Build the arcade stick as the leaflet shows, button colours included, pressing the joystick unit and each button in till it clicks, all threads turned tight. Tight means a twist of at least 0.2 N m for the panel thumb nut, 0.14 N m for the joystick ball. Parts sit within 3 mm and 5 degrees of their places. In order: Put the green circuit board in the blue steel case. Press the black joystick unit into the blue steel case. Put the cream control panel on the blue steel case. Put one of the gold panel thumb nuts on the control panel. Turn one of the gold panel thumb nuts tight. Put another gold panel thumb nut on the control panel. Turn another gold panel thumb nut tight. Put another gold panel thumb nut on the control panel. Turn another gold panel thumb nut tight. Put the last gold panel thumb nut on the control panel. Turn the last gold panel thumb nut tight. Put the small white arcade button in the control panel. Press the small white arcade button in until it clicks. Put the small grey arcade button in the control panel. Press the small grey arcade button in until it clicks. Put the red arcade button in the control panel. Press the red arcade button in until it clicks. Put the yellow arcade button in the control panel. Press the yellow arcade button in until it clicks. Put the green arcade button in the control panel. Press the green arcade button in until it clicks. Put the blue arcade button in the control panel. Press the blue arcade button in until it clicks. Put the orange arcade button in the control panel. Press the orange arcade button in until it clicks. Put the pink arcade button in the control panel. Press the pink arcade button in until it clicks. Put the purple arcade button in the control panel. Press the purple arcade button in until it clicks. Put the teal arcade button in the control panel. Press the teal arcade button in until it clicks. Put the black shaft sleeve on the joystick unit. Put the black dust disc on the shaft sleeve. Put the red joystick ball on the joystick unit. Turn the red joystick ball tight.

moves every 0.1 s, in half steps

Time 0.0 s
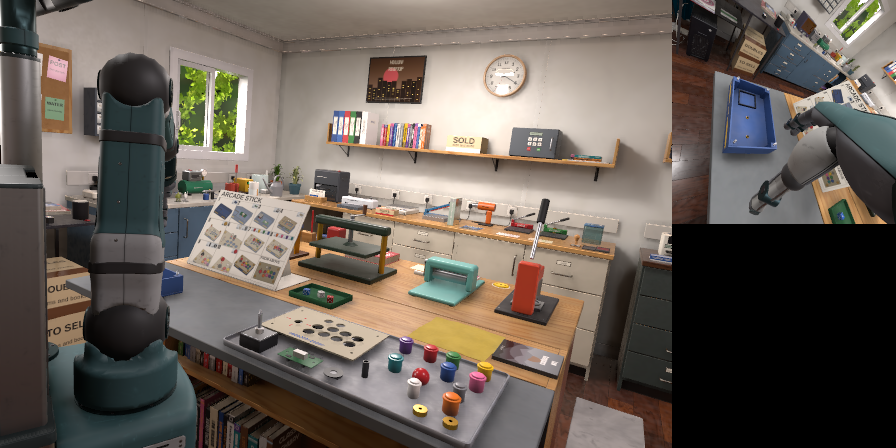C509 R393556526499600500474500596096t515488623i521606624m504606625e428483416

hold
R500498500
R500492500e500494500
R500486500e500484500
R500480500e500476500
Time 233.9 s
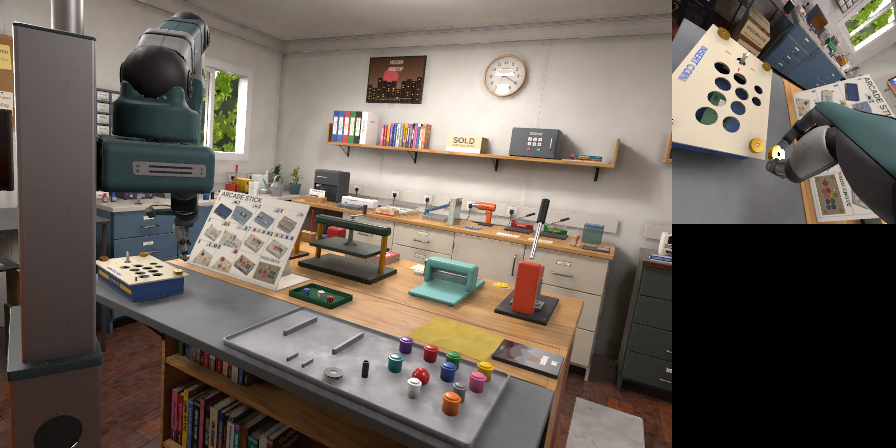C509 R401580555512599504466500594008t516531625i516564625m507545563e408439526

R409496441502472501500
R415498437499474502500
R418502438499474502500
R433512446500478500500
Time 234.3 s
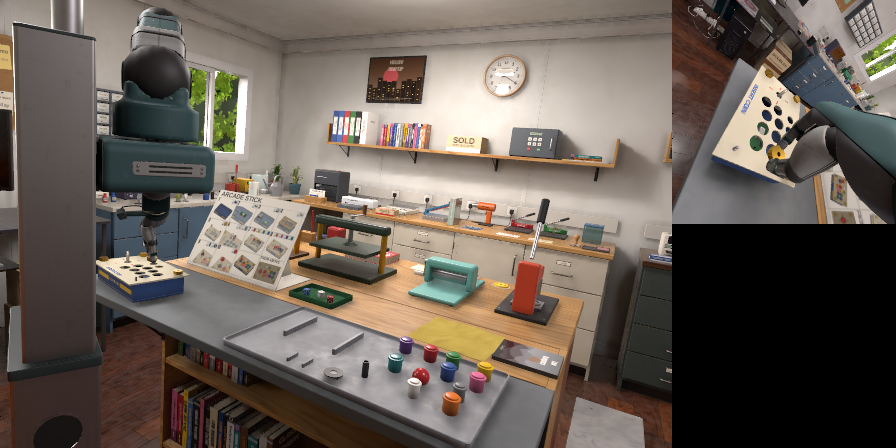C509 R382580541511599508446499584008t516531625i516564625m507545563e394440522

R449524460500484500500
R468534476499490502500
R481536486499494502500
R492524493
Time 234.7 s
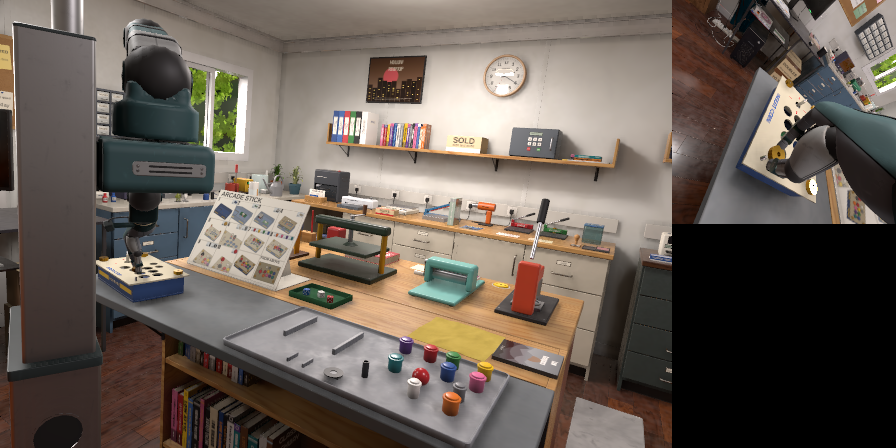C509 R376587536510599508441499580008t516531625i516564625m507545563e386447522

R497508497
hold
hold
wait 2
R501504498
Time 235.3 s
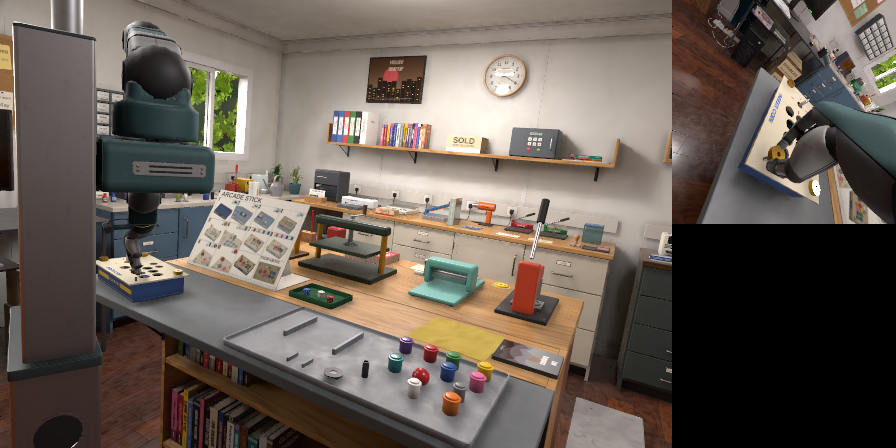C509 R376588536510599508440499580008t516531625i516564625m507545563e385448522

R501510498
R501514498
R501514498
R502510499
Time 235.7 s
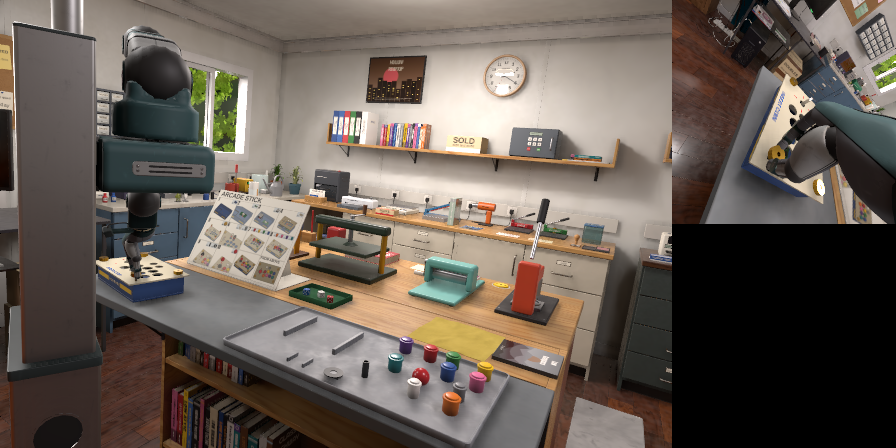C509 R376590536510599508440499580008t516531625i516564625m507545563e385451523

hold
hold
hold
R500504500t502525491i503475490m500500501
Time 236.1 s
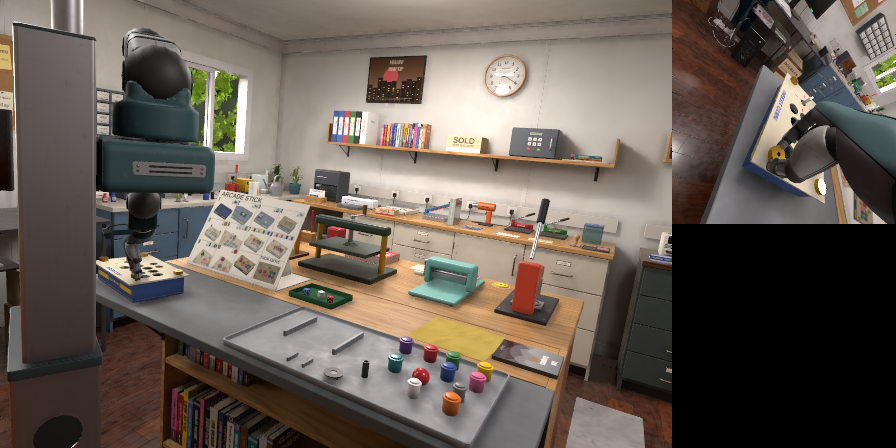C509 R376591536510599508441499580008t516531625i516564625m507545563e385451523

R500508500t502524491i503476491
Rt500508498i502492498m500500501
Rt500498500i501501500m500500499
Rt500496500i501503500m500500499
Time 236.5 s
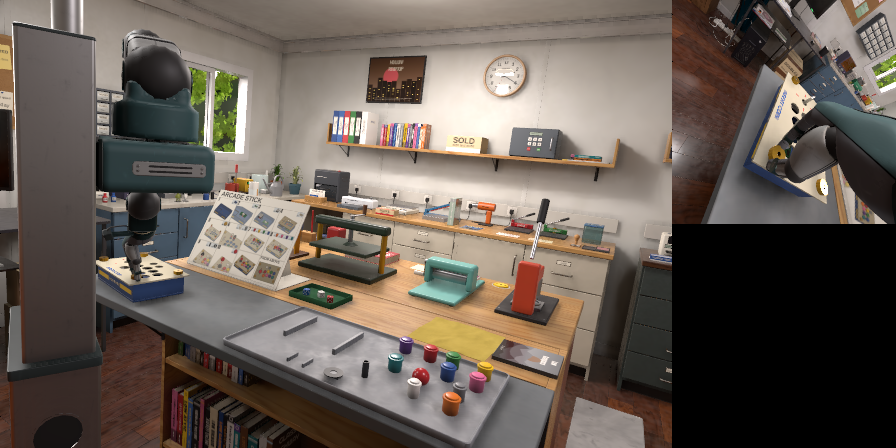C509 R376592536510599508440499580009t516531625i515565625m507545563e385452523

Rt500494500i501505500
Rt500496500
Rt500496500i500502500m500500501
Rm500499506
